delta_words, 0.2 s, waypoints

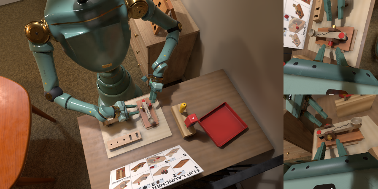R -77 1009 352, 80 53 29, 33 1 -94, 34. L 24 997 411, -22 71 -67, -27 62 74, 34. Base. Camera 1078, -4 91 41, 100 4 0

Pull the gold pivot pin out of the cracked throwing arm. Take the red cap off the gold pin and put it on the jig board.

R right 22 down 13 away 9 tipaway 0 L left 7 down 17 near 20 tipaway 0 B500500500
